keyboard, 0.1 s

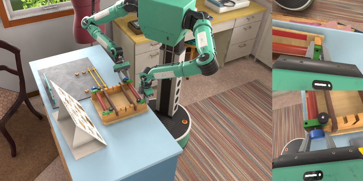R -72 1192 1510, 30 71 -64, -90 0 -43, 40. L 65 1184 1289, 1 100 -1, 43 -1 -90, 20. Base. Camera 1267, 0 65 76, 100 0 0

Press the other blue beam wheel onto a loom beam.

R> a1 w2 x10 L> x20
